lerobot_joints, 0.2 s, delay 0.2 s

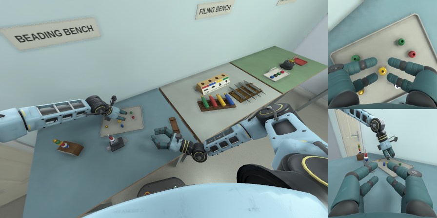R joints 61 50 -129 116 -94 -51 -127, 359 -24 98, 56 83 0, 83 -56 -1, 18, tips 19 -17 132, 19 17 131, -19 17 131, -19 -17 131. L joints 89 40 -119 89 -104 41 -57, 564 178 37, 34 -16 -93, -42 -91 0, 17, tips 19 17 109, 19 -17 109, -19 -16 109, -19 17 109. Torso joints 703. Base. Camera 126 -16 616, 59 -13 -79, -21 -98 0
{"right_j1.pos": 61.4, "right_j2.pos": 50.0, "right_j3.pos": -128.9, "right_j4.pos": 115.9, "right_j5.pos": -94.0, "right_j6.pos": -51.5, "right_j7.pos": -127.2, "right_grip.pos": 16, "right_thumb_x.pos": 18.6, "right_thumb_y.pos": -17.3, "right_thumb_z.pos": 131.6, "right_index_x.pos": 18.6, "right_index_y.pos": 17.4, "right_index_z.pos": 130.7, "right_middle_x.pos": -18.6, "right_middle_y.pos": 17.4, "right_middle_z.pos": 131.1, "right_ring_x.pos": -18.6, "right_ring_y.pos": -17.3, "right_ring_z.pos": 131.2, "left_j1.pos": 89.0, "left_j2.pos": 40.3, "left_j3.pos": -119.0, "left_j4.pos": 89.4, "left_j5.pos": -104.3, "left_j6.pos": 41.1, "left_j7.pos": -56.7, "left_grip.pos": 16, "left_thumb_x.pos": 18.6, "left_thumb_y.pos": 16.8, "left_thumb_z.pos": 108.8, "left_index_x.pos": 18.6, "left_index_y.pos": -16.8, "left_index_z.pos": 109.3, "left_middle_x.pos": -18.6, "left_middle_y.pos": -16.4, "left_middle_z.pos": 109.4, "left_ring_x.pos": -18.6, "left_ring_y.pos": 16.6, "left_ring_z.pos": 109.3, "t1.pos": 703.1, "forward.pos": 0.0, "left.pos": 0.0, "turn_left.pos": 0.0}

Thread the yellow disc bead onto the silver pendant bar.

{"right_j1.pos": 61.5, "right_j2.pos": 50.0, "right_j3.pos": -128.9, "right_j4.pos": 115.9, "right_j5.pos": -94.1, "right_j6.pos": -51.5, "right_j7.pos": -127.2, "right_grip.pos": 17, "right_thumb_x.pos": 18.6, "right_thumb_y.pos": -17.9, "right_thumb_z.pos": 131.6, "right_index_x.pos": 18.6, "right_index_y.pos": 17.5, "right_index_z.pos": 130.7, "right_middle_x.pos": -18.6, "right_middle_y.pos": 17.5, "right_middle_z.pos": 131.1, "right_ring_x.pos": -18.6, "right_ring_y.pos": -17.3, "right_ring_z.pos": 131.1, "left_j1.pos": 87.6, "left_j2.pos": 39.3, "left_j3.pos": -119.4, "left_j4.pos": 88.5, "left_j5.pos": -106.8, "left_j6.pos": 40.1, "left_j7.pos": -53.3, "left_grip.pos": 16, "left_thumb_x.pos": 18.6, "left_thumb_y.pos": 16.0, "left_thumb_z.pos": 109.5, "left_index_x.pos": 18.6, "left_index_y.pos": -16.9, "left_index_z.pos": 109.2, "left_middle_x.pos": -18.6, "left_middle_y.pos": -16.1, "left_middle_z.pos": 109.5, "left_ring_x.pos": -18.6, "left_ring_y.pos": 16.5, "left_ring_z.pos": 109.3, "t1.pos": 703.1, "forward.pos": 0.0, "left.pos": -0.1, "turn_left.pos": 0.0}
